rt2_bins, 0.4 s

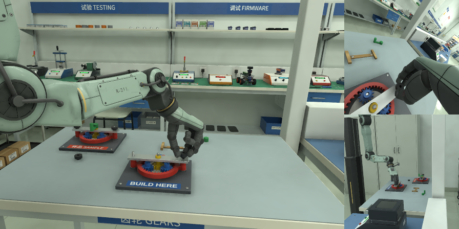R 487 -282 82, 2 2 -100, 50 -86 -1, 17, tips 19 36 148, 32 71 150, 9 74 149, -13 51 67. Base. Camera -221 -302 415, 96 8 -29, 9 -100 2

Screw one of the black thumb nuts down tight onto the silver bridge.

0 129 128 126 128 127 86 250 129 132 126 127 126 127 127 126 127 128 128 128 128 128 128
